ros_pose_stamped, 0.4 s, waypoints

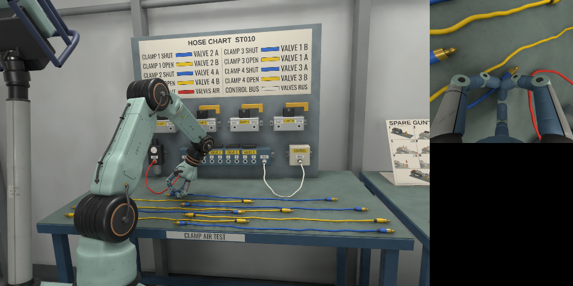R 427 -39 19, -9 49 -87, 77 59 25, 2, tips 0 -10 131, 6 3 127, -7 6 132. Base. Camera -706 -402 463, 97 16 -19, 15 -99 -4
pose: {position: {x: 0.4269, y: -0.0394, z: 0.0192}, orientation: {x: -0.401, y: -0.879, z: -0.211, w: 0.146}}
gripper: {position: 0.0016}
thumb: {thumb_x: 0.0000, thumb_y: -0.0101, thumb_z: 0.1313}
index: {index_x: 0.0060, index_y: 0.0030, index_z: 0.1271}
middle: {middle_x: -0.0075, middle_y: 0.0062, middle_z: 0.1317}
base: {forward: 0.0000, left: 0.0000, turn_left: 0.000}

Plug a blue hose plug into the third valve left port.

pose: {position: {x: 0.4275, y: -0.0461, z: 0.0556}, orientation: {x: -0.401, y: -0.879, z: -0.212, w: 0.146}}
gripper: {position: 0.0000}
thumb: {thumb_x: 0.0000, thumb_y: -0.0041, thumb_z: 0.1283}
index: {index_x: 0.0030, index_y: 0.0020, index_z: 0.1271}
middle: {middle_x: 0.0016, middle_y: -0.0006, middle_z: 0.1249}
base: {forward: -0.0003, left: 0.0000, turn_left: 0.000}
